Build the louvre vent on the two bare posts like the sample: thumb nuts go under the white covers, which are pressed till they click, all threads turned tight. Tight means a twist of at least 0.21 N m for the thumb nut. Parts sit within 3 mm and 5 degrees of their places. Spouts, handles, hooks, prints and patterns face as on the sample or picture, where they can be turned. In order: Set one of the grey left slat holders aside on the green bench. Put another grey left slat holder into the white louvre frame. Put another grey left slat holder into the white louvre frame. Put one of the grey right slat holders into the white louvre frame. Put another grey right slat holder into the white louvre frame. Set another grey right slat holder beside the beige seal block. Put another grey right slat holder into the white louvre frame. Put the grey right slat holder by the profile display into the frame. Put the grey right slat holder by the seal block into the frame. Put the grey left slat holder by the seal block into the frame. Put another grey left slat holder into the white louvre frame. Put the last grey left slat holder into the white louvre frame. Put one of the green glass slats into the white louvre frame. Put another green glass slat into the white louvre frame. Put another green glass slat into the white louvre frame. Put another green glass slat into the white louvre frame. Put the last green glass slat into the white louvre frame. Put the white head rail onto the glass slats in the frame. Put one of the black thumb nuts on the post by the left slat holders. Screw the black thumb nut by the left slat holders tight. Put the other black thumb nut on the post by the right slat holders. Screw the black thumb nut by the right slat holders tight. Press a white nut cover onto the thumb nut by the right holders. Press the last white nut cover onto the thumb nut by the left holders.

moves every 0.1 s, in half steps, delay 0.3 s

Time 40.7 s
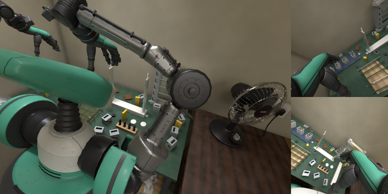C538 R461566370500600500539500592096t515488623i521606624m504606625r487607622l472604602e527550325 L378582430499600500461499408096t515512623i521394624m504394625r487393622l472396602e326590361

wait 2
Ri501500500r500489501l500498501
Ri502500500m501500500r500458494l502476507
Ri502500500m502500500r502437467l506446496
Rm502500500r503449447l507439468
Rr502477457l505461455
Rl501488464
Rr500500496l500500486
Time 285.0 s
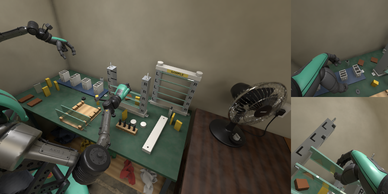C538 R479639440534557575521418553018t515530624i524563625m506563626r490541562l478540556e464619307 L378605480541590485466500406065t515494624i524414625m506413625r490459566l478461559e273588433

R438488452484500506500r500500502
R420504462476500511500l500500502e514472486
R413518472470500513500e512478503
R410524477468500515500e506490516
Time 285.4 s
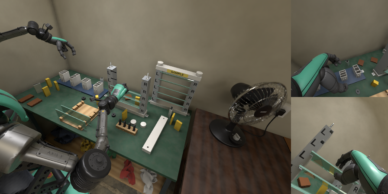C538 R474635432533560573523420556018t515530624i524563625m506563626r490540565l479540558e466616301 L378605480541590485466500406065t515494624i524414625m506413625r490459566l478461559e273588433

R409526478468500515500e501498527
R409526478467500514500e498504535
R409526478467500514500e496510543
R409526478468500515500e492516548
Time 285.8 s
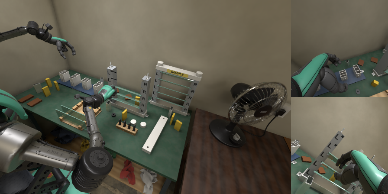C538 R455640426526577558530436571018t515530624i524563625m506563626r490540566l478540559e468612300 L378605480541590485466500406065t515494624i524414625m506413625r490459566l478461559e273588433

R409528478468500515500e487518552
R411528479467500514500
R412526478467500514500
R410528477468500515500
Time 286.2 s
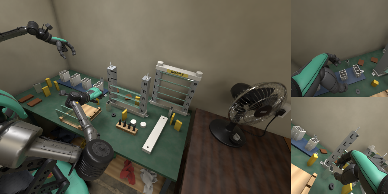C538 R435647420517591538535458584018t515530624i524563625m506563626r490540566l478540560e467614308 L378606480541590485466500406065t515494624i524414625m506413625r490459566l478461559e273588433

R409528478470500513500
R419526480471500512500e467520557
R435520486476500511500
R459512492486500507500
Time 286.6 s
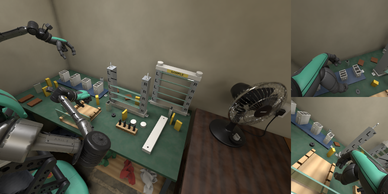C538 R415653414507599515539483591018t515530624i524563625m506563626r490540566l478540560e462620320 L378605480541590485466500406065t515494624i524414625m506413625r490459566l478461559e273588433

R482506495493500503500
hold
hold
R502504501
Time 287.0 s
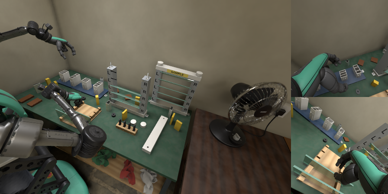C538 R403657411501600501539499592018t515530624i524563625m506563626r490540566l478540560e456623330 L378605480541590485466500406065t515494624i524414625m506413625r490459566l478461559e273588433

R499526502500502500500
R497550501499504502500
R498558499
R500550500
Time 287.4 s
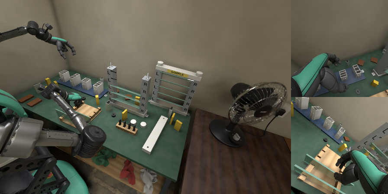C538 R403658411501600500539499592018t515530624i524563625m506563626r490540566l478540560e456624330 L378605480541590485466500406065t515494624i524414625m506413625r490459566l478461559e273588433

R500528500
hold
R500500500
hold
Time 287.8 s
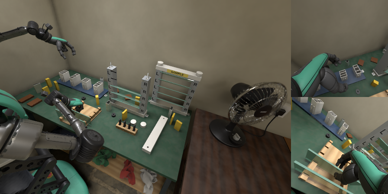C538 R402669411500600499541501591018t515530624i524563625m506563626r490540566l479540560e454627328 L378605480541590485466500406065t515494624i524414625m506413625r490459566l478461559e273588433

Rt500503500i500498500m500496500
Rt500505500i500495500m500494500
Rt500505500
Rt500505500i500495500m500494500
Rt500505500i500495500m500494500
Rt500505500i500495500m500494500
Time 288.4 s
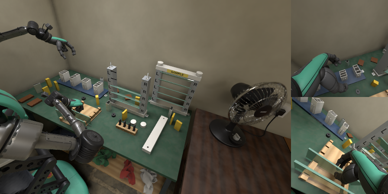C538 R402670411500600500541500591013t515533625i524561625m506560626r490540566l478540560e453628328 L378605480541590485466500406065t515494624i524414625m506413625r490459566l478461559e273588433

Rt500500499i500495500m500499499
Rt500503499i500499500m500497499
Rt501510497i499497499m500495497r500500499l500500499
Rt501517494i498495497m499492496r500500497l500500497
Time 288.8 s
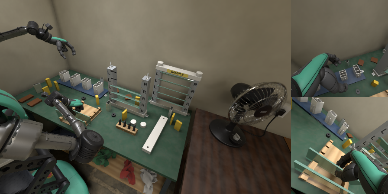C538 R402670411500600500541500591003t515537625i524555626m506554627r490540566l478540560e453628328 L378605480541590485466500406065t515494624i524414625m506413625r490459566l478461559e273588433

R500494500t502519493i498493497m499490495l501500497
R500468500r500500497e507488507
R500436500r500500497l501501498e511480517
R500416500l500500498e510476521
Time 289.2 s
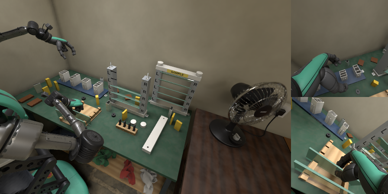C538 R402670411500600500541500591001t515538624i524554625m507553626r490540565l478540558e453628328 L378605480541590485466500406065t515494624i524414625m506413625r490459566l478461559e273588433

R502408501502500501500r500500497l500500498e508476524
R512406503506500499500r500500497l500500498e513472520
R528414504509500494500e519470508
R555430508518502490500r500501497l500501498e530470479
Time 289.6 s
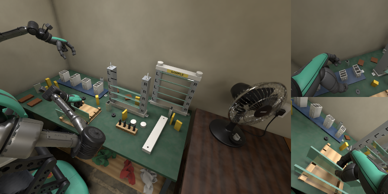C538 R402659411500600500541500591000t516538624i523554625m507553626r490540561l479540555e455624330 L378605480541590485466500406065t515494624i524414625m506413625r490459566l478461559e273588433

R579444511528502487500e540470450
R592456513533500483500e544474430
R597456513534500484500t501517494r499501499l500501499e538474424
R594458514534500484500e533474424
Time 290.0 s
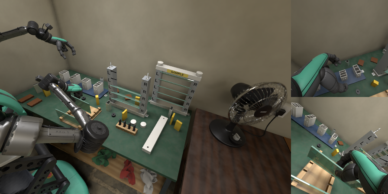C538 R409641412504600508541491591000t516538624i523554625m507553626r491541558l479540553e459618331 L378605480541590485466500406065t515494624i524414625m506413625r490459566l478461559e273587433

R594458514534502484500e525474426
R594460514533502483500r500502499e519476428
R594460514534500482500e512478431
R592462513535500483500e507480438
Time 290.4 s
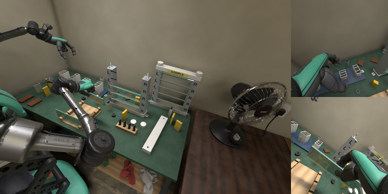C538 R429632416515594532539465585000t516538624i523554625m507553626r490542556l478542551e468612316 L378605480541590485466500406065t515494624i524414625m506413625r490459566l478461559e273588433

R594460514534500484500
R594460517533500483500
R591462515533500483500
R578468513529500485500
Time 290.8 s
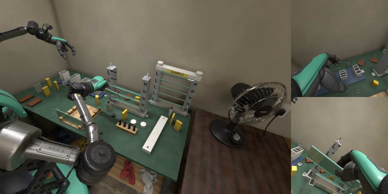C538 R450623420526580554533440573000t516538624i523554625m507553626r490543556l478542551e471607301 L378605480541590485466500406065t515494624i524414625m506413625r490459566l478461559e273588433

R561476509522500488500
R533486505513500494500
hold
R500498500
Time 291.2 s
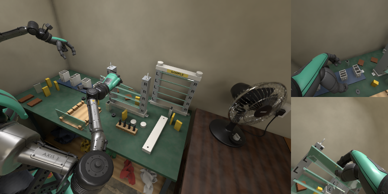C538 R469614424534563570525422557000t516538624i523554625m507553626r490543556l478542551e470606294 L378605480541590485466500406065t515494624i524414625m506413625r490459566l478461559e273588433

R498498499501502498500
hold
hold
R503498507499496497500
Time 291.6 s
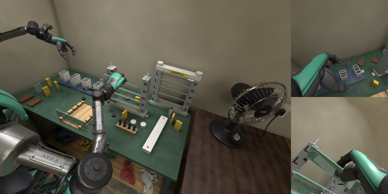C538 R474612425536558574523418553000t516538624i523554625m507553626r490543556l478542551e470607293 L378605480541590485466500406065t515494624i524414625m506413625r490459566l478461559e273588433

R506500513497492493500
R505502515496492495500
R504506512
R502504511501498498500
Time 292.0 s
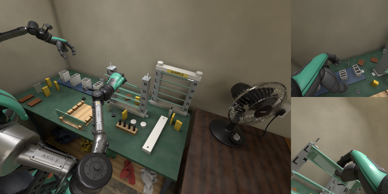C538 R474612426536557574522418553000t516538624i523554625m507553626r490543556l478542551e470608293 L378605480541590485466500406065t515494624i524414625m506413625r490459566l478461559e273588433

R503504509
R502504508
R499504509
R499504509t500517494
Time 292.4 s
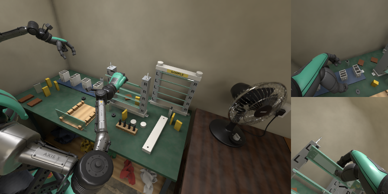C538 R475614429535557574517418555000t516538624i523554625m507553626r490543556l478542551e470608295 L378605480541590485466500406065t515494624i524414625m506413625r490459566l478461559e273588433

R502506508500498500500
R504510508e501498506
R506512506501496503500
R506512506502496504500
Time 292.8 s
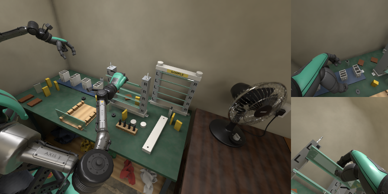C538 R475615431535557574517418555000t515538624i523554625m507553626r490543556l478542551e469609297 L378605480541590485466500406065t515494624i524414625m506413625r490459566l478461559e273588433

R508514506502496504500
R504510505
hold
R498498499
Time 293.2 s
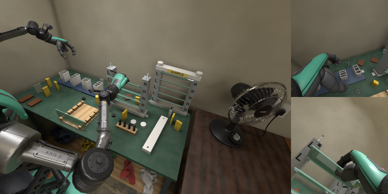C538 R476617433532557575517418555000t515539624i523554625m507553626r490543556l478542551e469610298 L378605480541590485466500406065t515494624i524414625m506413625r490459566l478461559e273588433

hold
hold
hold
R501506506
R506514513
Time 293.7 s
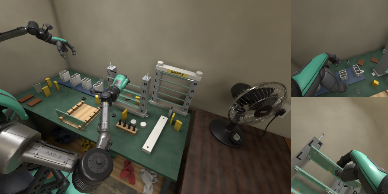C538 R477619433531557576517418554000t515538625i523554625m507553626r490543556l478542551e469611298 L378605480541590485466500406065t515494624i524414625m506413625r490459566l478461559e273588433

R508518517
R508516517
R506514516
R506512513
R505510511
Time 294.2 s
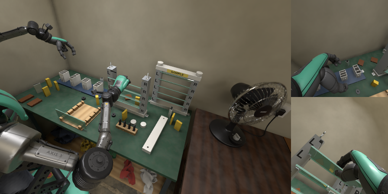C538 R478621436531557576517418554000t515538625i523554625m507553626r490543556l478542551e468613301 L378605480541590485466500406065t515494624i524414625m506413625r490459566l478461559e273588433

R503508509
hold
hold
hold
